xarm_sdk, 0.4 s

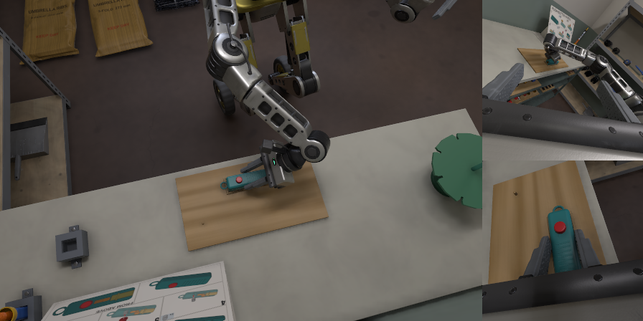R 570 -346 40, -12 -73 -67, -98 17 -2, 37. L 376 174 291, 43 -89 -13, -81 -45 39, 110. Camera 788 -470 869, -31 14 -94, 38 92 2
right.set_servo_cartesian([569.8, -345.6, 39.7, -178.5, -48.1, -101.1])
right.set_gripper_position(282)
left.set_servo_cartesian([375.7, 174.1, 291.0, 109.0, -65.9, 8.3])
left.set_gripper_position(850)

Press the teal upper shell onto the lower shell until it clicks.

right.set_servo_cartesian([570.2, -345.2, 44.7, -178.4, -48.1, -101.1])
right.set_gripper_position(430)
left.set_servo_cartesian([375.6, 174.2, 290.7, 108.9, -65.9, 8.3])
